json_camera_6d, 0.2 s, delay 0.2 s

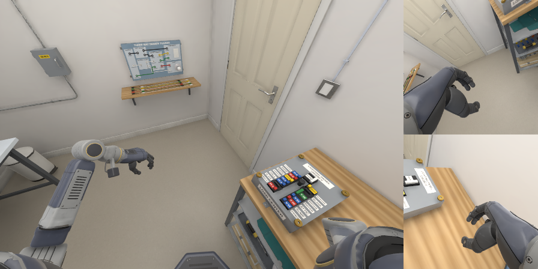R 660 274 382, -1 73 68, 61 -54 58, 37, tips 15 21 124, 24 72 125, 7 73 125, -10 40 66, -22 39 59. L -262 157 614, 0 73 68, -75 45 -48, 35, tips 15 -22 125, 24 -72 125, 6 -72 125, -10 -41 66, -21 -39 59. Base. Head -3 43. Camera 672, 0 -73 -68
{"right": {"position": [0.660, 0.274, 0.382], "rotation": [-0.794, -0.420, 0.439, 0.608, -0.538, 0.584], "gripper": 0.037, "thumb": [0.015, 0.021, 0.124], "index": [0.024, 0.072, 0.125], "middle": [0.007, 0.073, 0.125], "ring": [-0.010, 0.040, 0.066], "little": [-0.022, 0.039, 0.059]}, "left": {"position": [-0.262, 0.157, 0.614], "rotation": [0.661, 0.513, -0.547, -0.750, 0.451, -0.484], "gripper": 0.035, "thumb": [0.015, -0.022, 0.125], "index": [0.024, -0.072, 0.125], "middle": [0.006, -0.072, 0.125], "ring": [-0.010, -0.041, 0.066], "little": [-0.021, -0.039, 0.059]}, "base": [0.000, 0.000, 0.000], "head": [-0.051, 0.749]}

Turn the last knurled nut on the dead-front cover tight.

{"right": {"position": [0.681, 0.293, 0.357], "rotation": [-0.851, -0.359, 0.383, 0.525, -0.574, 0.629], "gripper": 0.037, "thumb": [0.015, 0.021, 0.124], "index": [0.024, 0.072, 0.125], "middle": [0.007, 0.073, 0.125], "ring": [-0.010, 0.040, 0.066], "little": [-0.021, 0.040, 0.059]}, "left": {"position": [-0.262, 0.157, 0.614], "rotation": [0.661, 0.512, -0.548, -0.750, 0.451, -0.484], "gripper": 0.035, "thumb": [0.015, -0.021, 0.125], "index": [0.024, -0.072, 0.125], "middle": [0.006, -0.072, 0.126], "ring": [-0.010, -0.041, 0.065], "little": [-0.021, -0.039, 0.059]}, "base": [0.000, 0.000, 0.000], "head": [-0.051, 0.749]}
